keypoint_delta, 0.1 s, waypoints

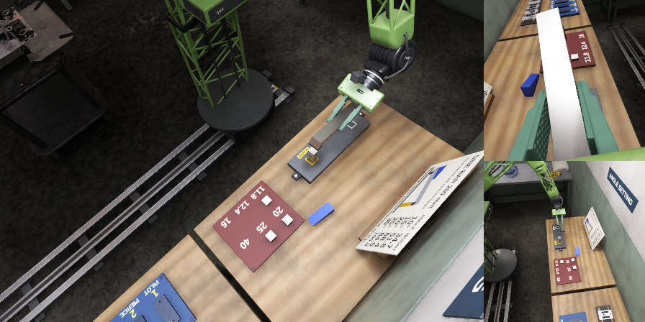R 155 749 453, -65 42 -63, -72 -9 69, 30. Base. Camera 931, -13 89 43, 99 14 0

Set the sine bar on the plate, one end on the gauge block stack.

R501497501492500508508502491 B499523493
